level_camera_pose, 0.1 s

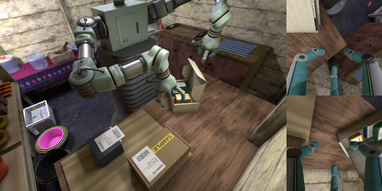R 109 478 477, 30 96 0, 80 -25 54, 89, tips 0 -53 147, 46 26 147, -46 26 146. L 338 400 740, 4 95 31, -55 -24 80, 57, tips 0 37 147, 31 -18 146, -32 -18 146. Base. Camera 1435, -4 68 73, 100 6 0
R527620369530596500580475554089t500500500i500500500m500500500 L585600435504595531445476580057t500500500i500500500m500500500 B500500500

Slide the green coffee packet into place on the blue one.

R528620375524597496568486571093t500499500i502501500m499501500 Lt500501499m500500501
